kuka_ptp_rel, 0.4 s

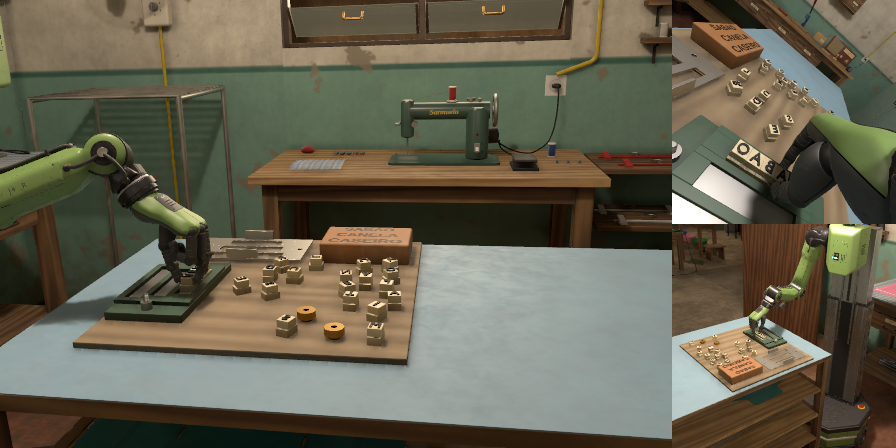R joints -4 18 113 -74 24, 460 -278 51, 1 -6 -100, 95 -32 3, 7, tips 15 32 124, 15 64 125, 7 44 71, -10 41 63. Torso joints 783. Base. Camera 576 -1283 407, 12 95 -27, 99 -13 -3

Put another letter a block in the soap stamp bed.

GRIP(12.8)
SET_thumb({thumb_x -0.2, thumb_y -6.2, thumb_z 0.0})
SET_index({index_x -0.2, index_y 4.8, index_z 0.2})
